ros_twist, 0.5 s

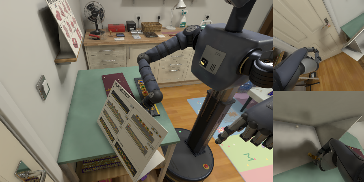R 513 -41 46, 0 0 -100, 87 -49 0, 2, tips 15 34 124, 16 58 126, 6 44 69, -9 40 61, -21 39 56. L 398 385 413, 0 0 -100, -100 0 0, 0, tips 33 -78 94, 28 -110 122, 5 -40 64, -10 -38 59, -22 -37 55. Base. Camera 729 474 718, -31 -72 -62, -93 37 3

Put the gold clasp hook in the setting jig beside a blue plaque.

right_twist: {linear: {x: -0.143, y: -0.073, z: 0.039}, angular: {x: -0.01, y: 0.00, z: 0.24}}
right_gripper: {position: 0.000}
right_thumb: {thumb_x: 0.000, thumb_y: 0.000, thumb_z: 0.000}
right_index: {index_x: 0.000, index_y: 0.000, index_z: 0.000}
right_middle: {middle_x: 0.000, middle_y: 0.000, middle_z: -0.006}
right_ring: {ring_x: -0.001, ring_y: 0.001, ring_z: -0.007}
right_little: {little_x: -0.002, little_y: 0.002, little_z: -0.004}
left_twist: {linear: {x: 0.000, y: 0.000, z: 0.000}, angular: {x: 0.00, y: 0.00, z: 0.00}}
left_gripper: {position: 0.000}
left_thumb: {thumb_x: 0.000, thumb_y: 0.000, thumb_z: 0.000}
left_index: {index_x: 0.000, index_y: 0.000, index_z: 0.000}
left_middle: {middle_x: 0.000, middle_y: 0.000, middle_z: 0.000}
left_ring: {ring_x: 0.000, ring_y: 0.000, ring_z: 0.000}
left_little: {little_x: 0.000, little_y: 0.000, little_z: 0.000}
cmd_vel: {linear: {x: 0.000, y: 0.000}, angular: {z: 0.000}}
